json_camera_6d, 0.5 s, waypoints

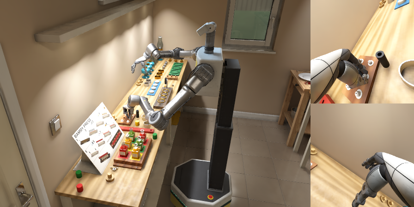R -137 -276 2117, 0 88 48, -98 -10 19, 104, tips 9 -10 133, 25 112 135, 7 113 135, -11 113 131. L -209 108 1983, 0 88 48, 58 39 -72, 8, tips 16 -35 135, 26 -58 136, 6 -61 137, -11 -43 71. Base. Camera 1915, 0 -88 -48
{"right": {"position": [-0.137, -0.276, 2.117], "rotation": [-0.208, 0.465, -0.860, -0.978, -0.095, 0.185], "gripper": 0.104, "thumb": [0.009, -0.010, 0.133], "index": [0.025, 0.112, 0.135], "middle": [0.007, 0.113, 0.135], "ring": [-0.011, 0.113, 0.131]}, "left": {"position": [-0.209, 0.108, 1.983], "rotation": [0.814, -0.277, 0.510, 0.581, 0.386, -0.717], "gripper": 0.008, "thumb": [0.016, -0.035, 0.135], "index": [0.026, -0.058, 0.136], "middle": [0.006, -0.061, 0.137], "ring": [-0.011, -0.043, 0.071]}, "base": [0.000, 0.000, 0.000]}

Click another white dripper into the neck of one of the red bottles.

{"right": {"position": [-0.137, -0.276, 2.118], "rotation": [-0.208, 0.466, -0.860, -0.978, -0.095, 0.185], "gripper": 0.104, "thumb": [0.009, -0.010, 0.133], "index": [0.025, 0.112, 0.135], "middle": [0.007, 0.113, 0.135], "ring": [-0.011, 0.113, 0.131]}, "left": {"position": [-0.208, 0.099, 1.977], "rotation": [0.814, -0.278, 0.510, 0.581, 0.385, -0.718], "gripper": 0.000, "thumb": [0.017, -0.047, 0.132], "index": [0.024, -0.051, 0.134], "middle": [0.006, -0.058, 0.133], "ring": [-0.011, -0.044, 0.066]}, "base": [0.000, 0.000, 0.000]}
